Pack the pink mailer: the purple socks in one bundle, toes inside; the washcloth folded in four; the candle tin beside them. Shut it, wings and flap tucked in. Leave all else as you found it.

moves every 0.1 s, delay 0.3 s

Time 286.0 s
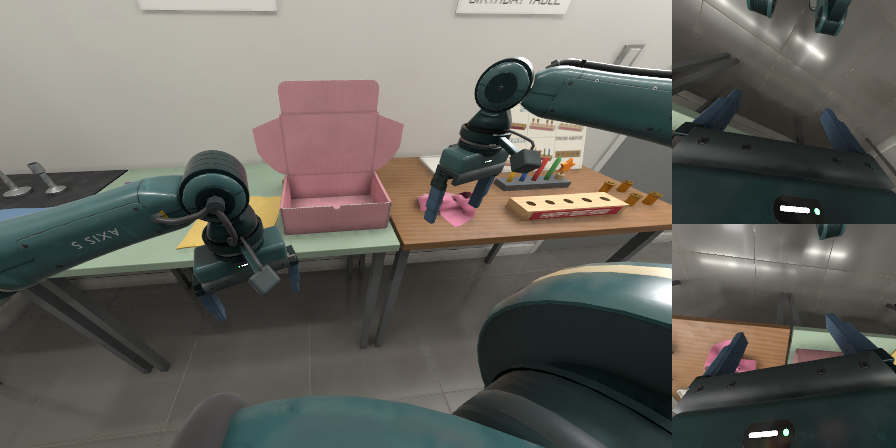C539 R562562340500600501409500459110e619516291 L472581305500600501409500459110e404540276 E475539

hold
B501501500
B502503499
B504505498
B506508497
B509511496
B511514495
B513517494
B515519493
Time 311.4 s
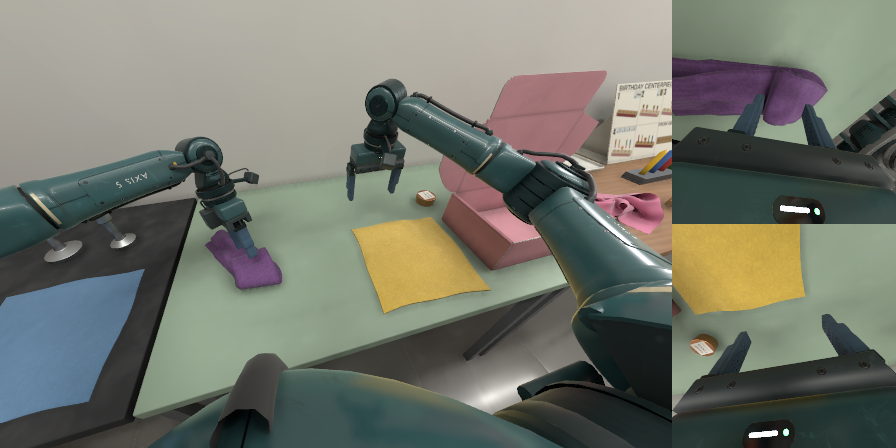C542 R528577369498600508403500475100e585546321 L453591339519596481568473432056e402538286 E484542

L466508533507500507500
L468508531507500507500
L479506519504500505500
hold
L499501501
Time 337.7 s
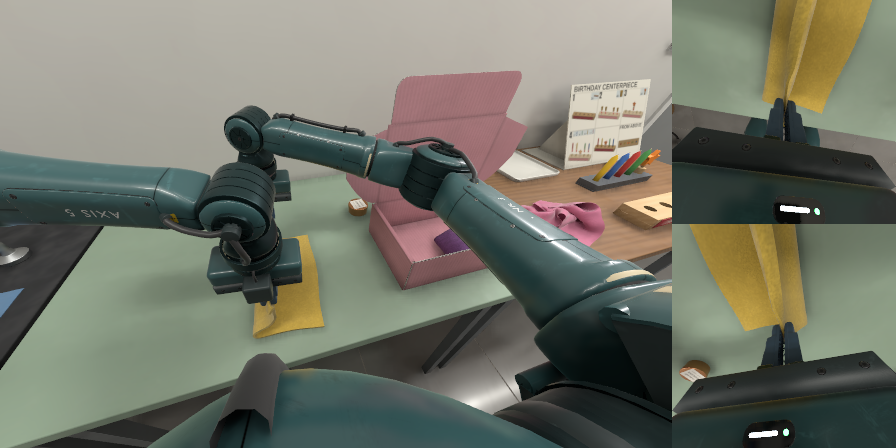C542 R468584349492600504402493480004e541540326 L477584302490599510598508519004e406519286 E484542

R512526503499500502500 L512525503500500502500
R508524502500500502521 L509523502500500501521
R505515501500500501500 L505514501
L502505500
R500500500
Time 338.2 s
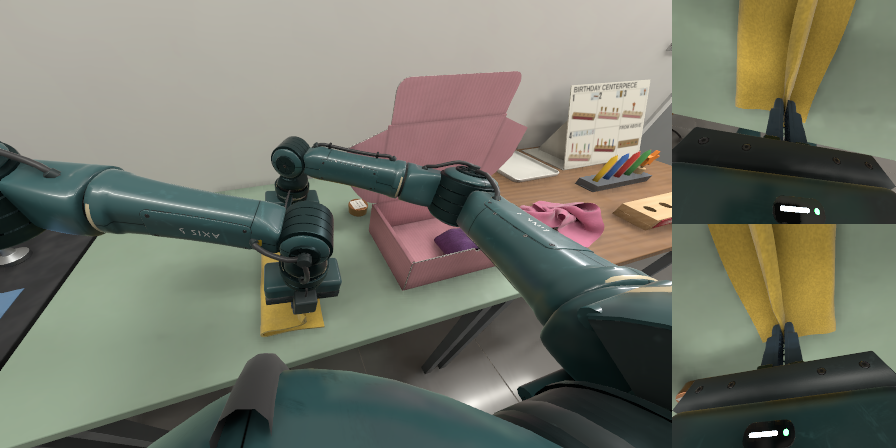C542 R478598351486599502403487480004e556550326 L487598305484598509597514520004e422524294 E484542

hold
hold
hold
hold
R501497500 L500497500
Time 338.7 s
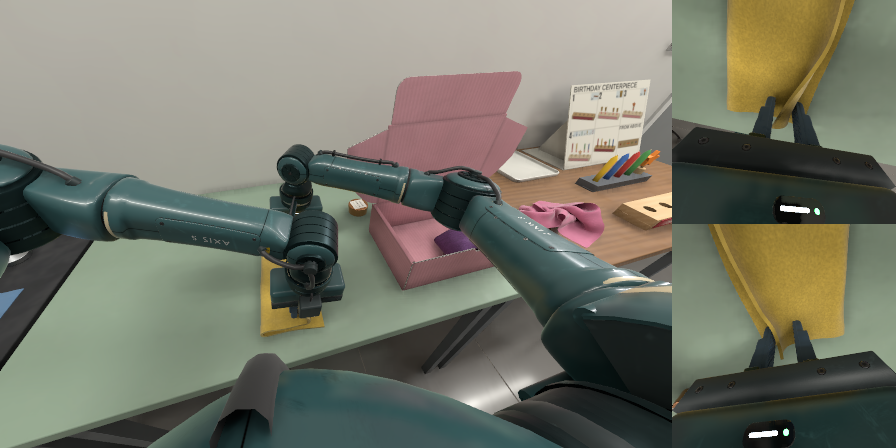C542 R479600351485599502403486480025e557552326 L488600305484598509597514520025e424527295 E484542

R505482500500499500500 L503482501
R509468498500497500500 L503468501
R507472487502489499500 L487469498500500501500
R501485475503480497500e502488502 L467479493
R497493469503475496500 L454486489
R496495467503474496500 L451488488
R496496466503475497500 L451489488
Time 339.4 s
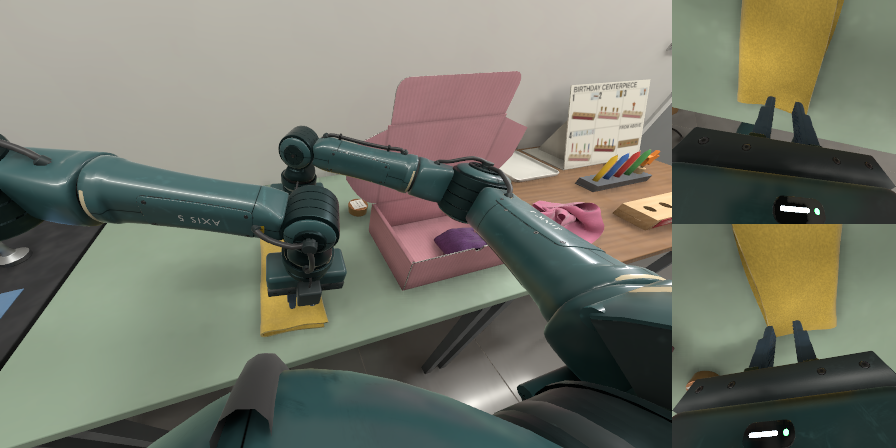C542 R481591349485599502405487473025e560548326 L487590305483598509597514520025e422521293 E484542

R495496466503475497500 L451490489e456494466
R495496466503475496500 L451490488e456495461
R496497466503474496515 L451489489e459498457
R499501468503474497500 L451490491498499498500e461503452
R503504471503473497500 L451490493497498496500
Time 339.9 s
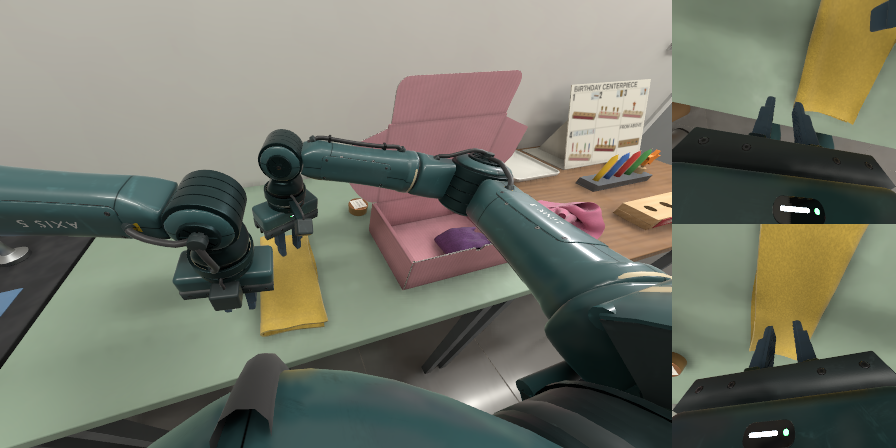C542 R479587332491600503426495433025e558544327 L461583299484598509597514520025e397518279 E484542

R506507472503473496500 L451490495497498495500
R507509472503473496500 L451489495497498495500
R507509472504473496500 L451489496497498495500
R507508472504473496500 L451490496497498495500
R506508472503473497500 L451490496497498495500
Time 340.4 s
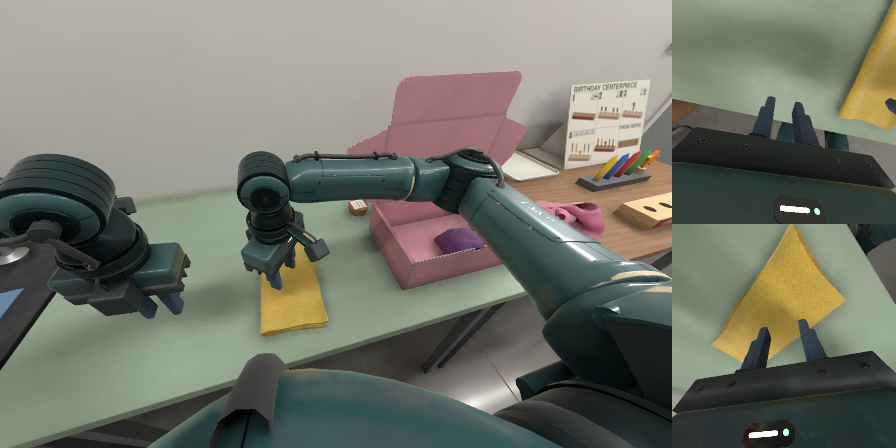C542 R479589315495600506467505406040e554544327 L435578296489599506597510521025e377520254 E484542

R506508474503475497500 L454490496497498495500
R504505483502484498500 L471494498499498497500
L490498499500499499500
hold
hold
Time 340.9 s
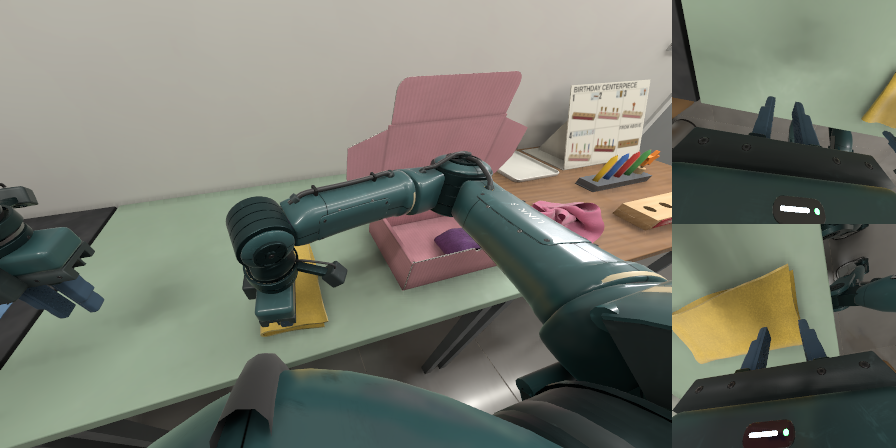C542 R482593301497599512515512402040e551545327 L409572294499600500597501524025e369526231 E484542

L500500500
hold
hold
R499500500
hold
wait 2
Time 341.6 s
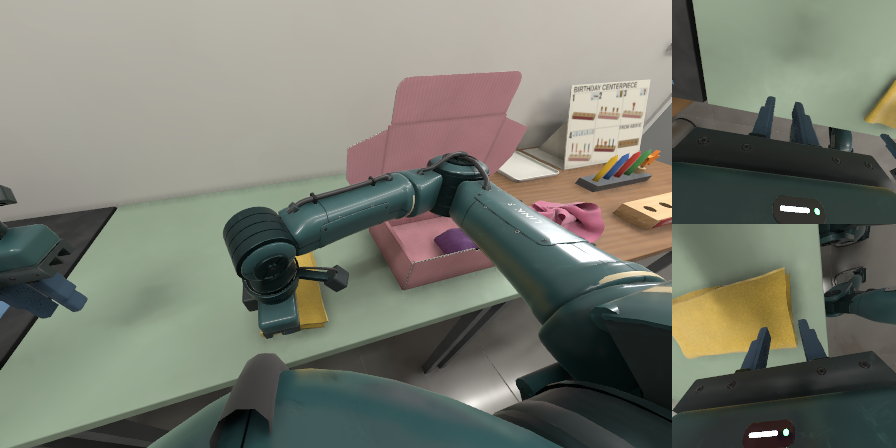C542 R482594299497599512520512403040e550544327 L407572294500600500597500525025e368527229 E484542

R501515503
R503528505
R503528504
R501517501
R500508500
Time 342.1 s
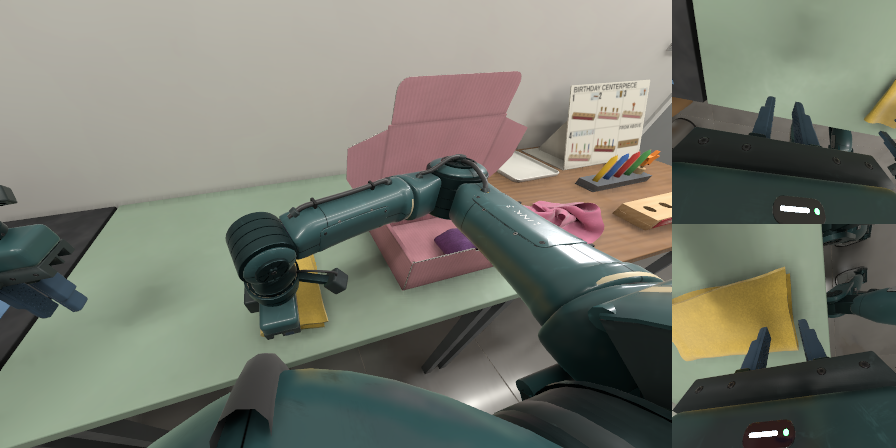C542 R482598300497599512520512403040e550546327 L407572294500600500597500525025e368527229 E484542

R500504500500500500460
R500504502
R499504505
R499504506
R499505504
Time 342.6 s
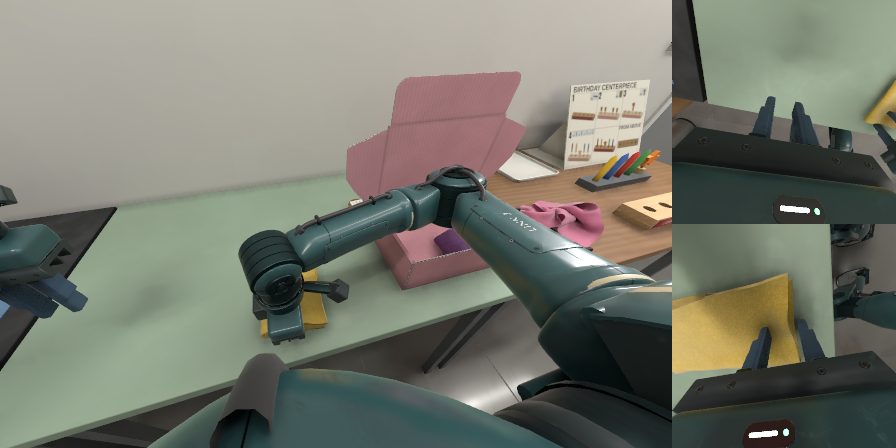C542 R483603300497599512520512403033e552550326 L407572294500600500597500525025e368527230 E484542

R500505504
R500506504
R500506504
R500503503499500499500
R500488506496500498500
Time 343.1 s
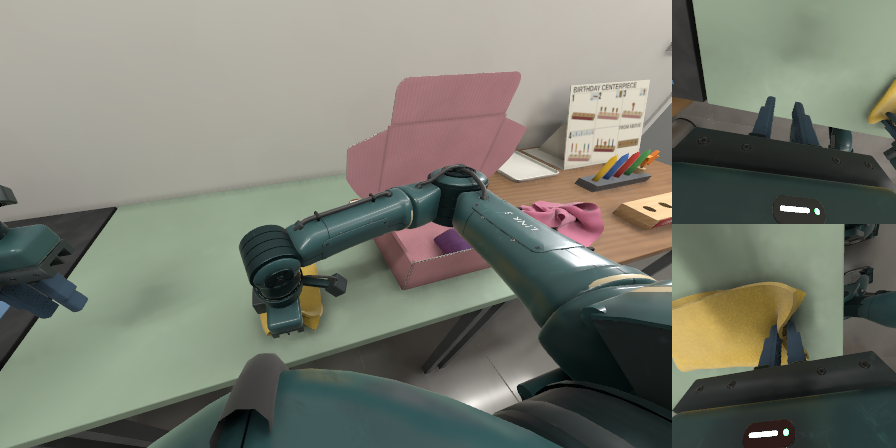C542 R482603303497599513520513403009e552549326 L407572294500600500597500525025e368527230 E484542

R498471511493500498500
R496462517491501498500
R495462521491500498500
R494467527492500498500
R492473532492500498500e496483501
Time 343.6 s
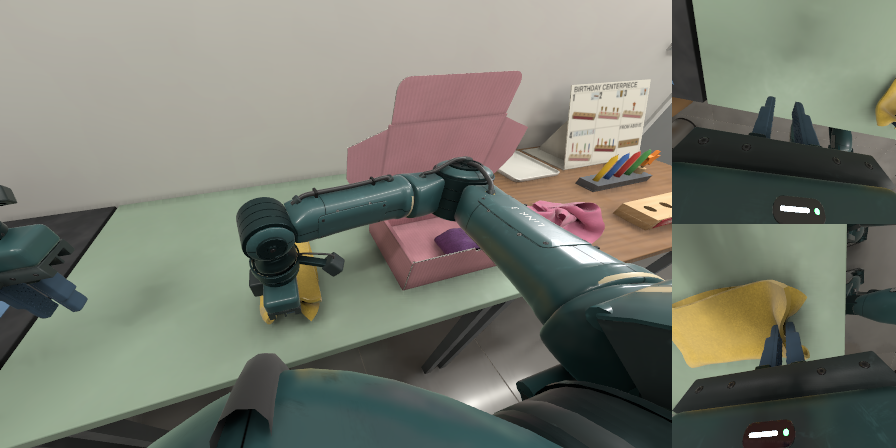C542 R481595307499600506521506402007e553547326 L407572294500600500597500525025e368527229 E484542

R491482537492500498500 Le500497499
R491489540492500498500
R491498541492500498500
R490506540492500498500
R490513539492500498500
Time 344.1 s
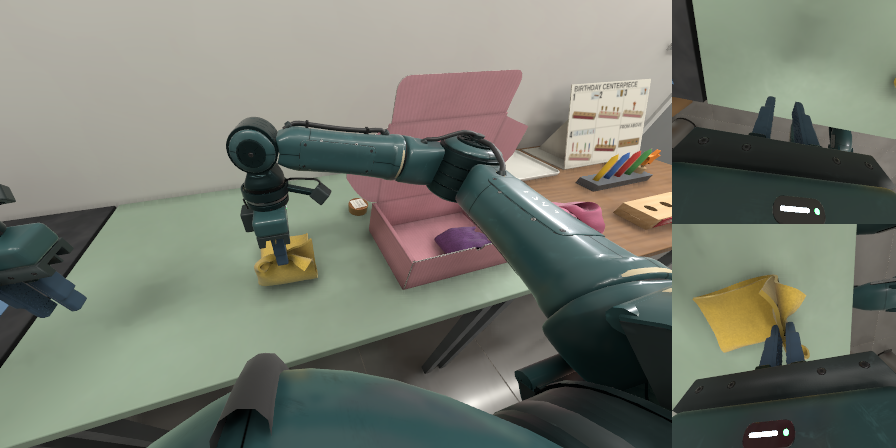C542 R478581323502599490521490403007e552538327 L407571294500600500597500525025e369527229 E484542

R492520537492500497500
R493526531492500497500
R494530524492500498500
R496530516493500498500
R498526509494500498521
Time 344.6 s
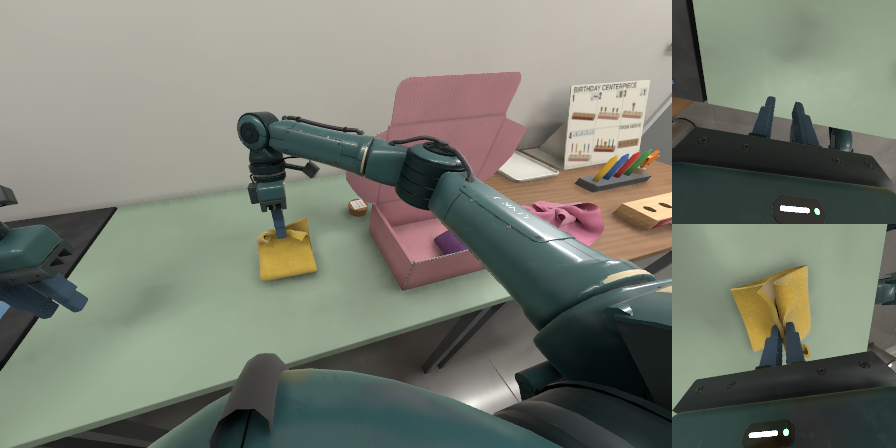C542 R474586344506596473520473406007e539540325 L407572294500600500597500525025e368527229 E484542

R499516504
R500506501
hold
R500498501500501500534
R499483505
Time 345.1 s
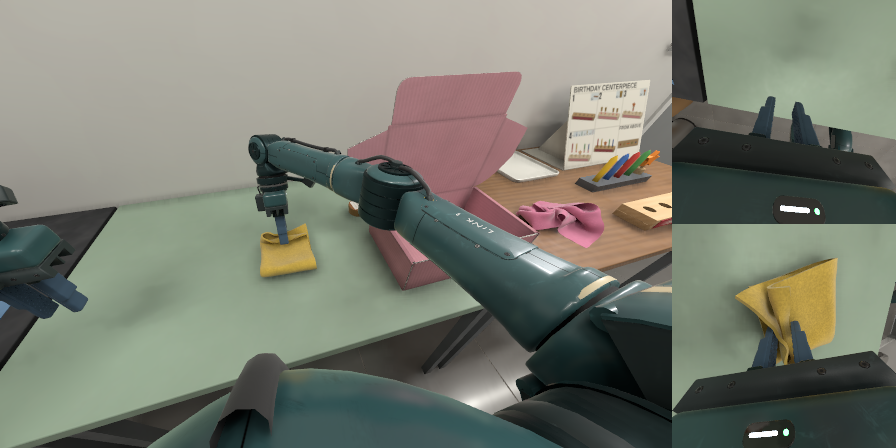C542 R472598350508593463519462409025e524545320 L407572294500600500597500525025e369527229 E484542

R498468508501503500500
R498472504504512498500
R499487498506523496500
R501497494507529496500e533501514
R501500493507530496500e530500512
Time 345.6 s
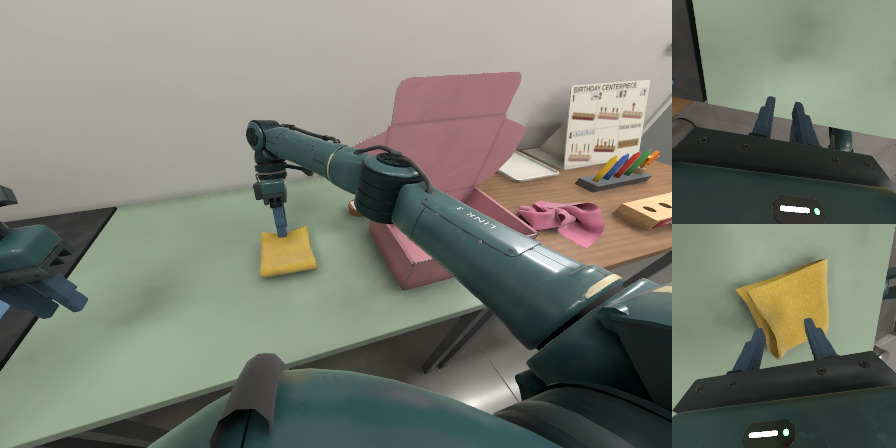C542 R472589352506593464515463408059e523541320 L407572294500600500597500525025e369527229 E484542

R501501492507530496500
R501501493506531496500
R501499493506531496500
R501500493507530496500
R501500493507530496500
